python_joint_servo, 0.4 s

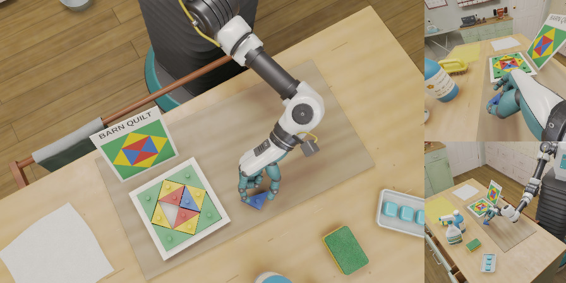R joints 32 0 53 -56 -84 150, 569 -392 946, 55 -44 -70, -63 -78 0, 22, tips 15 21 124, 15 73 125, 6 43 74, -10 40 66, -21 39 59. Torso joints 448. Base. Camera 568 -540 1850, -18 18 -97, 72 70 0
arm.servo_j([0.567, -0.001, 0.926, -0.981, -1.461, 2.624])
arm.gripper.move(0.022)
arm.move_thumb(0.015, 0.021, 0.124)
arm.move_index(0.015, 0.073, 0.125)
arm.move_middle(0.006, 0.043, 0.074)
arm.move_ring(-0.010, 0.040, 0.066)
arm.move_little(-0.021, 0.039, 0.059)
torso.move(0.448)
base.move(0.000, 0.000, 0.000)

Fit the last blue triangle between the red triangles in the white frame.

arm.servo_j([0.566, 0.002, 0.889, -0.981, -1.437, 2.652])
arm.gripper.move(0.016)
arm.move_thumb(0.015, 0.025, 0.124)
arm.move_index(0.015, 0.069, 0.125)
base.move(0.000, 0.000, 0.001)
